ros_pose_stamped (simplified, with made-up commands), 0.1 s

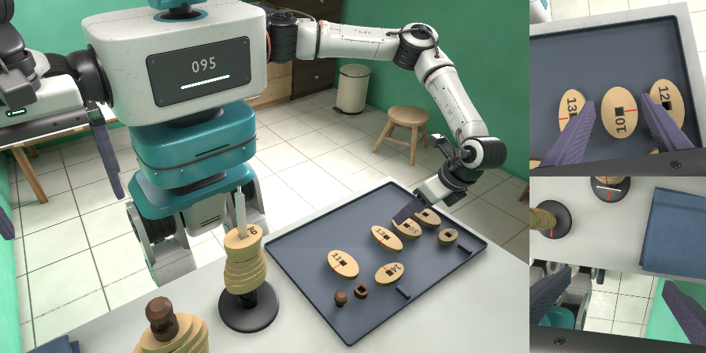R 300 -290 357, 0 0 -100, 0 -100 0, 128. L 395 398 56, -41 -1 -91, -1 100 0, 64. Base. Camera 750 -251 672, -68 42 -60, 54 84 -2
right_pose: {position: {x: 0.3002, y: -0.2896, z: 0.3569}, orientation: {x: -1.000, y: 0.000, z: -0.001, w: 0.001}}
right_gripper: {position: 0.1280}
left_pose: {position: {x: 0.3948, y: 0.3976, z: 0.0562}, orientation: {x: 0.003, y: -0.978, z: 0.002, w: 0.209}}
left_gripper: {position: 0.0643}
base: {forward: 0.0000, left: 0.0000, turn_left: 0.000}

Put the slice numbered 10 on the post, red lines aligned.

right_pose: {position: {x: 0.3000, y: -0.2901, z: 0.3565}, orientation: {x: -1.000, y: 0.000, z: 0.000, w: 0.001}}
left_pose: {position: {x: 0.3950, y: 0.3990, z: 0.0462}, orientation: {x: 0.003, y: -0.978, z: -0.001, w: 0.206}}
base: {forward: -0.0001, left: 0.0000, turn_left: 0.000}
